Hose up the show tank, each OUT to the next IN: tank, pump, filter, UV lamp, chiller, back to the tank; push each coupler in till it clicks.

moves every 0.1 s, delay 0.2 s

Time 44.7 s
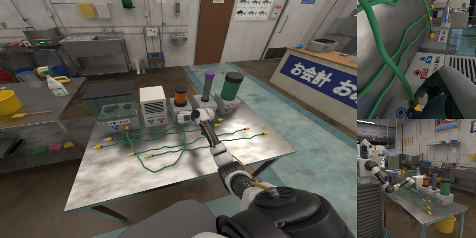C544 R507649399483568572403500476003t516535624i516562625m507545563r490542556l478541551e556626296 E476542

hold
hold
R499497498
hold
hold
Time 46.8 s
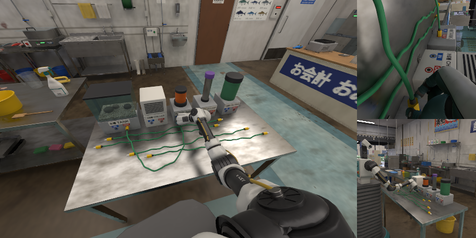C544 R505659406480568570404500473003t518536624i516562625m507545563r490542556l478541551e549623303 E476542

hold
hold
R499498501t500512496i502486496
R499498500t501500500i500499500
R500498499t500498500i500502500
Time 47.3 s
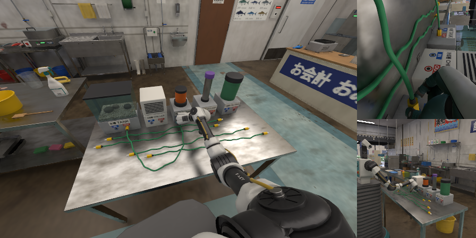C544 R504659407480568570404500473003t518536624i516562625m507545563r489543556l478542551e548623304 E476542

R500499499t500496500i500504500
R500499497501501500500i500504500
R500499494502501501500t500497500
R502500490502501501500t499496500i499500500m500499504r500500503l501498502
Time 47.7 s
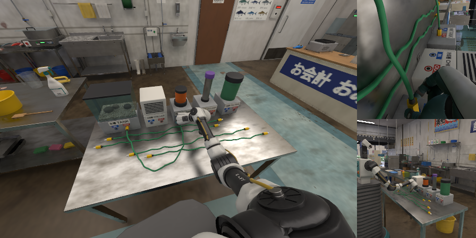C544 R504659406480568571404500473007t518533624i516565625m507545563r489543556l478542551e549623303 E476542

R503500489502501501500t497504500i500495500m499499511r501498510l501497509
R503500487502502500500t497504500i500495500
R502499486502501500500i500495500
R501498490t499504500i500494500
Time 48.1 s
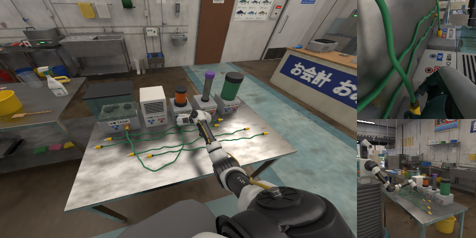C544 R505660403481566573403500475008t516531624i515565626m506543570r490541562l478539557e552626297 E476542

Ri500495500
Rt500504500i501494500
Rt500504500i501494500
Rt500501500i500498499
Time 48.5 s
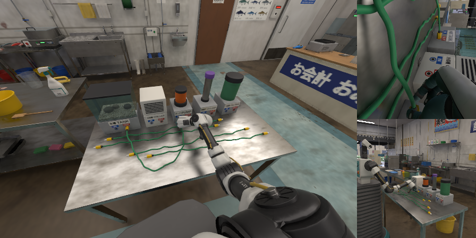C544 R506660400481565574403500476001t515535624i516560626m506544574r490541566l479539560e554628295 E476542

Rt501511497i502488496m500500499r500500499l500500499
Rt502522491i504477490m500500497r500500497l501500497
Rt504531486i506468484
Rm500500497r500500497l501501497
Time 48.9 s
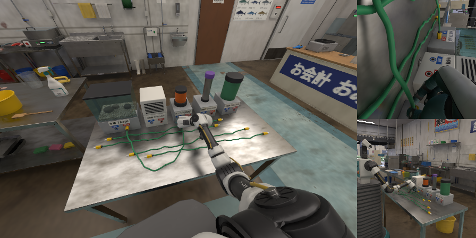C544 R506660401481565574403500476000t515537625i516558626m506544574r490541566l478539560e554628295 E476542

Rm501500497r499500497l501500497
R499497503t502523490i504476489m501500497l500500498
R498496507t501514495i502484494m500500497r500500497l500500498
R497495509t501516494i502483493m500500497l500500498
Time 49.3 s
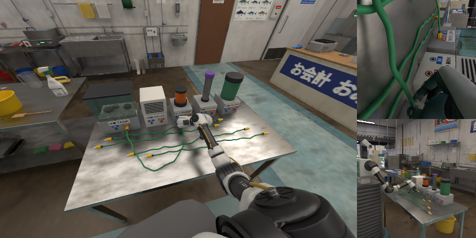C544 R506660401481565574403500476000t515538624i516557626m506544569r490541561l479540555e553627296 E476542

R496495512t501519493i503480492m500500497r500501497l500501498
R496495513t502522491i504477490m500500497l500501498
R496495513t503525490i505474489m500500497r500501498l500501498
R497495512502501500500t503527488i505472486m500501498r500501498
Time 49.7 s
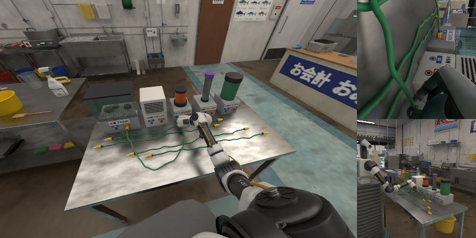C544 R505659403481566573403500475000t515537624i516557626m507544566r490541558l479540553e552626299 E476542

R497496512t502530486i504469484m500501498l500501499
Rr499501499
hold
Rr500501500
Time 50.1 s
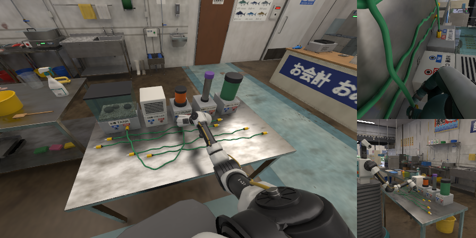C544 R505659404482566573403500476000t516537624i517556626m507545563r490542556l478541551e551626299 E476542

hold
R496495513
R495494514
R495494515
R496496513
R497495514
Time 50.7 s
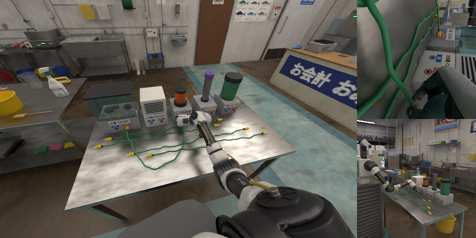C544 R505659404482565573403500476000t516538624i518556626m507545562r490543556l478542551e551626300 E476542

hold
hold
R498496506501500500500i504470484
R500498499500500500500t501520491i502478489m500499503r500499502l500499501
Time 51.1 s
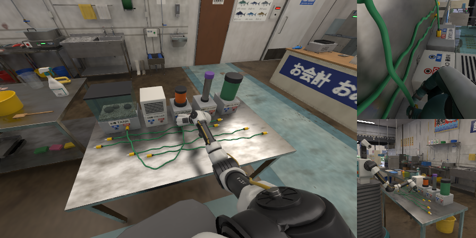C544 R505659405481566573403500476000t517538624i518556626m507545562r490543556l478542551e550625301 E476542

R500498499t499503498i499496497m500498507r500498506l500499503
R500496498t499490500i498509499m500500508l501498507
R501488495501502500500t499488501i498511500m500501507r500499507l501499504
R502480491501505500500t499487501i498511500
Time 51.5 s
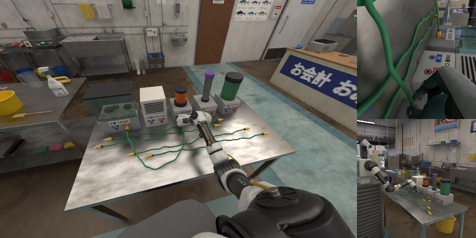C544 R505659403481566572403500476000t516537624i518557626m507544566r490542558l478541552e552626298 E476542

R504479488500510500500t500495500i499505500r500499503l500500502
R504481489500516500500m500500501
R505485490500519500500t500501500i500499500r500500501
R506487490501520500500m500499501l500500501
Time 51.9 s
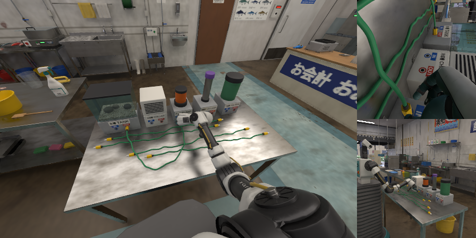C544 R507653400487566574402500482016t515525625i515568625m507545573r490540565l479540557e554628294 E476542

R508488491501520499500
R510489491501520499500
R511491492501520499500
R512494492501520500500
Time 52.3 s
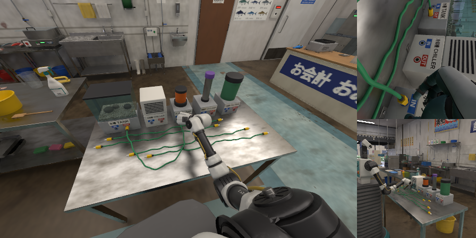C544 R510649397507566575400500510015t515526624i515567625m507544574r490540566l478540559e550633286 E476542

R512495493501520500500
R513497494500519499500
R513499494500519499500
R514500495501520499500
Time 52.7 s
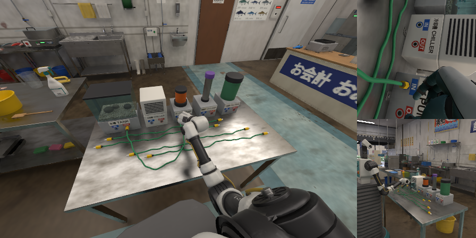C544 R516646394528565571407500537015t515526625i515567625m507544574r490540566l478540559e544636280 E476542

R513501495501520499500
R513501495501520499500
R513502496501520499500
R514503496501520499500
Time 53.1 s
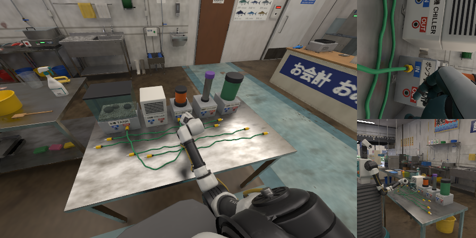C544 R523647392546565560421500561015t515526625i515567625m507544574r490540566l478540559e538638277 E476542

R514503497500519499500
R513504497500519499500
R512504497501520500500
R512505497501520500500
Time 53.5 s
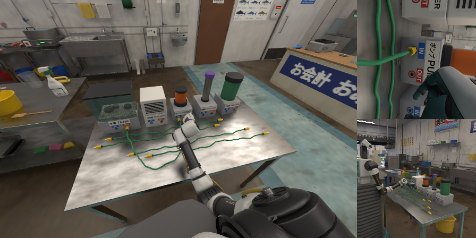C544 R529649390562564546440500580015t515526625i515567625m507544574r490540566l478540559e534637277 E476542

R511505498500520499500
R510505499500519499500
R508503499501518499500
R506502499501515500500
